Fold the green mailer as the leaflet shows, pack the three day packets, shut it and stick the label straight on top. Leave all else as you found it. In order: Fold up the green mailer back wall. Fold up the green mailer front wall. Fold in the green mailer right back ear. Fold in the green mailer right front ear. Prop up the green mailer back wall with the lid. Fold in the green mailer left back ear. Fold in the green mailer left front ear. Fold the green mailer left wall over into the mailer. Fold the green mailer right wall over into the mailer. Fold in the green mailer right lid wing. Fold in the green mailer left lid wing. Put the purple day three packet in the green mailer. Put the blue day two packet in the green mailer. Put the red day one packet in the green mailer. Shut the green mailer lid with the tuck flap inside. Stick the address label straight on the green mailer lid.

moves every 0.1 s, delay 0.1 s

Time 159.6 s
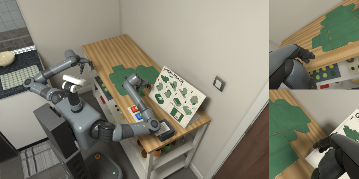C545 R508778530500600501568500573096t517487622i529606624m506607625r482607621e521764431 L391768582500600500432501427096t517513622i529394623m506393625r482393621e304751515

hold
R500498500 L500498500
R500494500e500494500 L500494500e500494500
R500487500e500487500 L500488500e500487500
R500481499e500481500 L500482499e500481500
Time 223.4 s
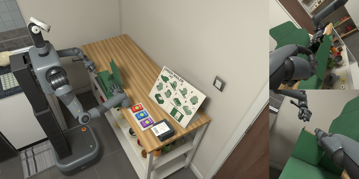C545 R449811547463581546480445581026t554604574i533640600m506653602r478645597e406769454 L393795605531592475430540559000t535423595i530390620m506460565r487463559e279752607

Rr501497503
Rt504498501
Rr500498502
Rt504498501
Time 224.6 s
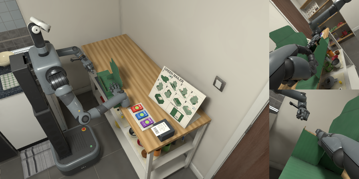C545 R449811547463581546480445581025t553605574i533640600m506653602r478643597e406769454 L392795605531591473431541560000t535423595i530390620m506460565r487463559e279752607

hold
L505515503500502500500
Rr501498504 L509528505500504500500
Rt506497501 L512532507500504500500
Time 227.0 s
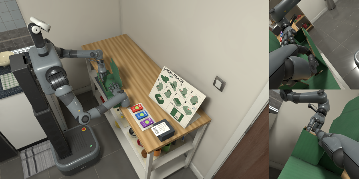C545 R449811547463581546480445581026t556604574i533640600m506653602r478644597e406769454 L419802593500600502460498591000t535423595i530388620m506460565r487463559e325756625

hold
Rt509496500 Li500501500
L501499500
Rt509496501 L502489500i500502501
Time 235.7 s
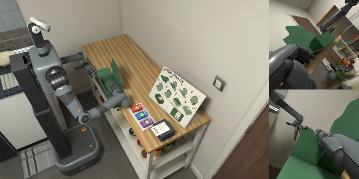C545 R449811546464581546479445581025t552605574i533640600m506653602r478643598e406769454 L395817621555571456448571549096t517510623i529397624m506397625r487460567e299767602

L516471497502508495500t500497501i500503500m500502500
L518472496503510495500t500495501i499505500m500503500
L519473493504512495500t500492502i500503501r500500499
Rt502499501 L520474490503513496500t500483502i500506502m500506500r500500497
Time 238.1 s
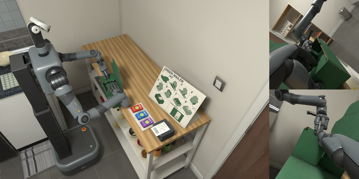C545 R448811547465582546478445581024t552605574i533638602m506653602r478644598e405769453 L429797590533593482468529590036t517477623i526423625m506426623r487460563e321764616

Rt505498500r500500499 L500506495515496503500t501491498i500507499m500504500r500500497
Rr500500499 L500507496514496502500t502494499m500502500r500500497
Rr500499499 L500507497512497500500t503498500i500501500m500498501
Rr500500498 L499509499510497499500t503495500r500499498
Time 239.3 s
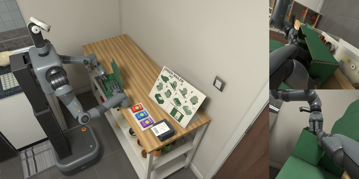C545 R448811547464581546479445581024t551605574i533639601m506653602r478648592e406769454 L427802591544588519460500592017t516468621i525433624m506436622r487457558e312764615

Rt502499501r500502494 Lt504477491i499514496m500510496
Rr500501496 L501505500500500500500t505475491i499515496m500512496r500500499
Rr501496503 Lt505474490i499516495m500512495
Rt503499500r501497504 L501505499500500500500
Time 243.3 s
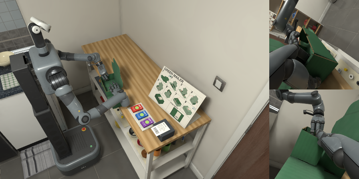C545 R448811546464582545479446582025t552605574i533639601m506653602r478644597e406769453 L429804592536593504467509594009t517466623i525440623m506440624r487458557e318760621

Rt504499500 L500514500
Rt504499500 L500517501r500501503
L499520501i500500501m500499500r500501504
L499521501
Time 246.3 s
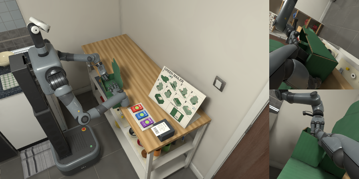C545 R448810546464582545479446582026t558603574i533640600m506653602r478644598e406769453 L429804591539592505467509594011t517467623i525440624m506439624r487458556e318760620

Rr500501499
Rr500500499
Rr500501498
Rr500501497
Rr500500498
Rr500499500
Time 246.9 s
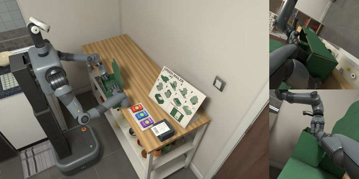C545 R448810546464582545480446582026t558603574i533640600m506653602r478645596e406769453 L429804591539592505467509594011t517467623i525440624m506439624r487458556e318760620

Rr500499502
Rr500500501
hold
hold
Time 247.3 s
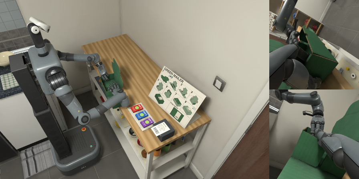C545 R448810546463582545480446582026t558603574i533640600m506653602r478644597e406769454 L429804591539592505467509594011t517467623i525440624m506439624r487458556e318760620

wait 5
Rt500500501
hold
hold
Rt498501500
Rt496501500
hold
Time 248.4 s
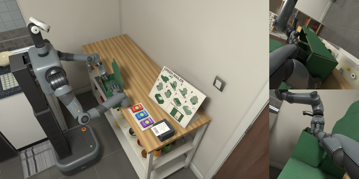C545 R448810546463582545480446582027t559603574i533640600m506653602r478644597e406769454 L429804591539592505467509594011t517467623i525440624m506439624r487458556e318760620

Rt500500499
hold
Rt503499500
Rt503499500
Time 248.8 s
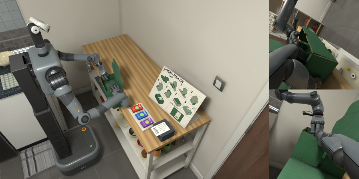C545 R448810546463582545480446582026t557603574i533640600m506653602r478644597e406769454 L429804591539592505467509594011t517467623i525440624m506439624r487458556e318760620

Lt500498500
Lt500499500i500499500m500499500
Lt500504500i500495500m500496500r500501510
Lt500504500m500495500
Lt500504500i500496500r500501511
Rt502499500 Lr500500511
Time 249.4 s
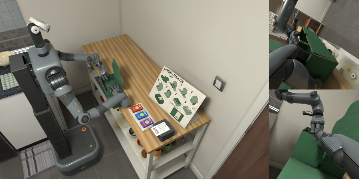C545 R448810546463582545480446582026t557603574i533640600m506653602r478644597e406769454 L429804591539592505467509594018t517470623i525436624m506436624r487460557e318760620

Lt500501500r500499512
Rt502499500 Lr500499513
Rt503499500 Lr500498513
Rt504499500
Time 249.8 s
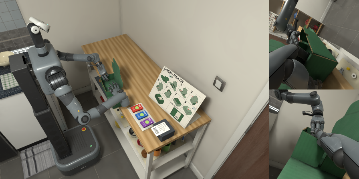C545 R448810546463582545480446582027t558603574i533640600m506653602r478644597e406769454 L429804592540592504467510594021t517472623i525435624m506434624r487461561e317760620

L500522500500500506500t500501500i500499500m500499500r500497513
Rt501500500 L501518499
R503502500t498500500 L502512499i500498500m500499500r500496513
R504495499t499500500 L503507499t500502500i500498500m500498500r500495513e508502499
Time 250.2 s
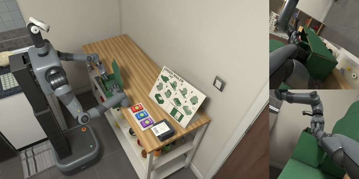C545 R448810546463582545479446582028t561602574i533640600m506653602r478644597e406769454 L428804592540592504466510593023t516473623i525434624m506434624r487462563e317760620

R504485496t498500500 L503502500m500499500
R503484485502504498500t499501500 L502489501t500503500i500498500m500498500
R502490470504509494500e476496470 L501475501t500501500r500497507
R500496459506513492500 L504468495502500501500t500502500i500498500m500498500r500500499
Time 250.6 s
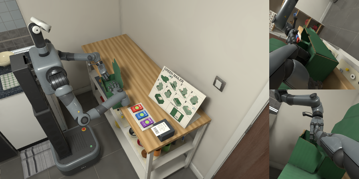C545 R449806543465582546481446582027t559603574i533640600m506653602r478644597e404769450 L429801592536593504466509594026t516475623i525432625m506432624r487457575e318760621

R499498454507514491500 L507472486503499499500r500502494
R501502453506514492500t500499500 L513484477505498498500r500502493
R503505453506514492500 L518495470507498497500i500499500m500499500r500501495
R505510453505513495500t499500500 L517508472506498497500r500502496
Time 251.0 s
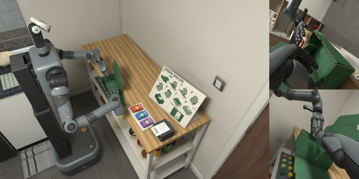C545 R450805522489580559491440580027t558603574i533640600m506653602r478644597e382766434 L434790585537592510465504593030t516477623i526430625m506430624r487458570e326760621

R507514452504511498500 L512519479504499498500
R507518452503510500500 L507528487
R508519452503509500500 L504533492
R507520455503509500500 L501530496e497508489
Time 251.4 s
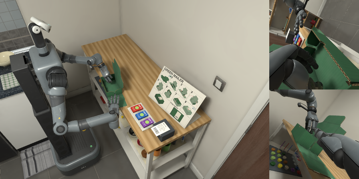C545 R454811501502576565503435576027t557603574i533640600m506653602r478644597e373765432 L439799577539591515463500593031t516477623i526429625m506429624r487460567e329764616

R506522460502508500500t501500500 L500521499
R504527474501505500500 L498517499
R501531491 L498515500
R500523501 L498512501
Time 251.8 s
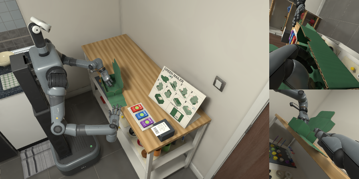C545 R456821487509574567509433573027t558603574i533640600m506653602r478644597e374766434 L439807576540590515463501593030t516477623i526431624m506429624r487460567e328766614

R500511502 L498512502
Li500497501
Li500496502
hold
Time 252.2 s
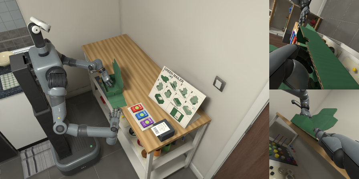C545 R455825487509574566509433574027t559603574i533640600m506653602r478644597e375767435 L439807575541590514463502593029t516477623i525432624m506429624r487460567e327766614

Li500495502
R501500501 Li501494502
R500499501 Li501493502
R500499500
Li501492502
hold
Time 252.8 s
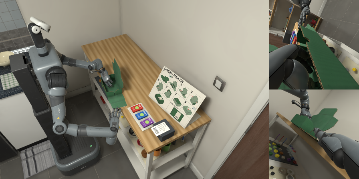C545 R455825487509574566509433574027t559603574i533640600m506653602r478644597e374767435 L439807576541590514463503593030t516477623i525432624m506429624r487460567e327766614

Li501492502
Li501491502
Rt513488507i500496504m500497504r500497504
Rt522462524i498484514m500485513r503469520 Li501490502
Rt509432541i497473520m500468520r508420515
Rt471413543i497474516m500465517r508405475
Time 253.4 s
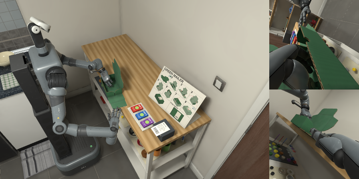C545 R455825487509574566509433574033t571591582i532633607m506648607r479635605e374767435 L439807576541590514463503593030t516477623i525431625m506429624r487460567e327766614

Rt445421526i498483508m500471509r505435452 Li501490501
Rt449449508r501476460 Li501489501
Rt473474498i500498501
Rt487490497r500499494
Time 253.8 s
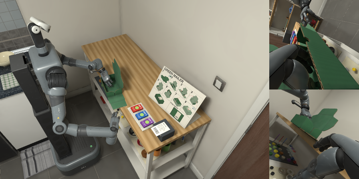C545 R455825487509574566509433574096t526493624i529606623m506608624r487541572e374767435 L439807576541590514463502593030t516477623i526431624m506429624r487460567e327766614

Rr500500495 Li501489502
R502501501
R501501511 Li501489502
R501502524t499500500
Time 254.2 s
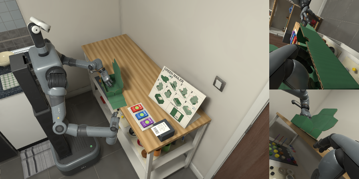C545 R455825487509574566509433574096t518487622i529606623m506608624r487540567e374767435 L439807576541590514463502593030t516477623i526430624m506429624r487460567e327766614

R500500530501499500500 Li501488502
R499496528t500502501i500498501m500498501
R499487521502498499500t500502501m500498500e499500499
R501477513503496498500t500504501m500498500 Li501488502
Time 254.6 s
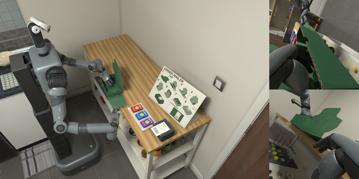C545 R455823499508573567508432573096t517488622i529605624m506606625r487540566e373768438 L439807576541590514463502593030t516477623i526430624m506429624r487460567e327766614

R503471510503494496500t500502501
R505469511503493495500t500512503i499492502m500492500r500500498
R506469514502491494500t500518504i499489503m500489501r500500497 Li501487502
R507471516502489494500t500522503i499488502m500488500r500500497
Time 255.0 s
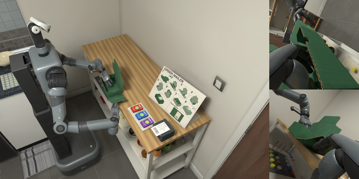C545 R455812503507570571499429571093t517493624i529602625m506602625r487540566e375768436 L438807576541590514463502593030t516477623i526430624m506429624r487460567e327766614

R507473518501487494500t500525501i499487501m500488499r500500497
R507474520501486494500t500519499i499490500m500491499r500500497 Li501487502
R508476523500489496500t501514497i500492499m500493499r500500497
R508479526499493500500t501506497i500495499r500500497
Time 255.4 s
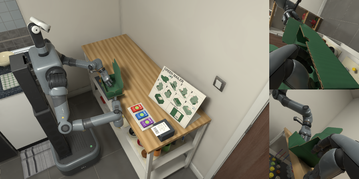C545 R458798512500569573477429567045t517523626i527585627m506584624r487540561e386767437 L438807576541590514463502593031t516477623i526430625m506429624r487460567e327766614

R504482528499496502500t499489498i500496498m500495500r500500506
R500484528499498503500m500496501r500500506
R494486526499499503500t499484500i500504499m500503501
R489487525499500503500t500496500i500499500m500501501r500500502 Li501486502
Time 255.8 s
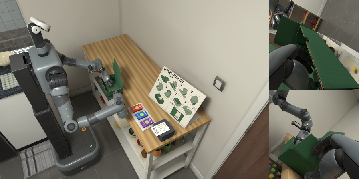C545 R458790524494570571475430567046t517516624i527580625m506578624r487540565e391768439 L438807576541590514463502593031t516477623i526430625m506429624r487460567e327766614

R487491527499499502500t500494500i500504500m500507500r500500501e500501501
R488495528499497501500t500492500i501509500m500511500
R491502528499495500500i501512500m500509500
R493509528499494500500t500499500i501505500m500499500
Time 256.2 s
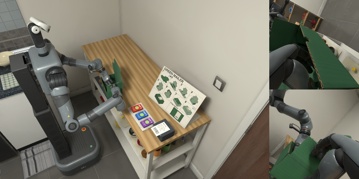C545 R452787535490571570475430567063t517507624i527585625m506588625r487540567e393768441 L438807576541590514463502593031t516477623i526430625m506429624r487460567e327766614

R495514525496494496500t500500499i500505500m500498500 Li501486501
R496516521491495492500t500501500i500502500
R497514514487498489500t500502500i500499500m500499500
R498509508485501488500t500507500i500495500m500497499r500500498
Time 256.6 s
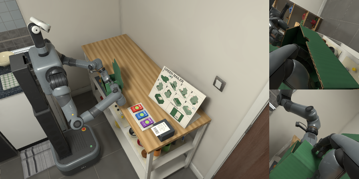C545 R449792545490578562464439571065t517507624i528590625m506587625r487540567e398768444 L438807576541590514463502593031t516477623i526430625m506429624r487460567e327766614

R499506504484502489500t501516499i499490500m500492499r500500497 Li501486501
R499506503483503489500t501522497i499487499m500489498r500500497
R499507502483503489500t502526495i499483498m500486497r500500497
R499507501484504489500t500495501i500501500m500500501r500500503
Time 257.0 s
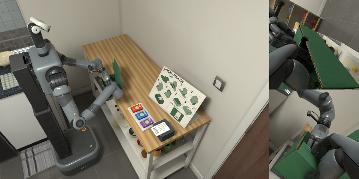C545 R448795546504590544459461582045t517520623i527583625m506579624r487540564e400766442 L438807576541590514463502593031t516477623i526429624m506429624r487460567e327766614

R498506501486504489500t500497501i500501501m500503502r500500503
R498507501488504490500t501500500i500501500m500503501r500500501
R500507500489504491500t500503500m500499500r500500497 Li501486502
R501507499490504491500t500505500i500495500m500497500
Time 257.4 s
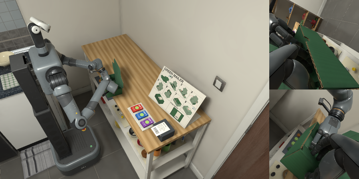C545 R448798546522595522460488591040t517522623i527580624m506577624r487540565e403765441 L438807576541590514463502593031t516477623i526429624m506429624r487460567e327766614

R501508498494503491500m500497500r500501498
R500509497499502491500t500503500i500496500m500497500
R501509497501501491500t500503500i500496500m500497500
R502508497502500492500i500496500m500497500
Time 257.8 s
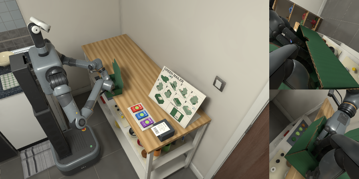C545 R448800545535592515463499593032t517526623i526576624m506573624r487541562e399766439 L438807576541590514463502593031t516477623i526429624m506429624r487460567e327766614

R502506497502500495500t500503500i500496500m500497500 Li501487502
R503504496501500496500t500503499i500496499m500497499
R503504496501500497500t500503499i500496499
R503503496501500497500i500496500m500498500
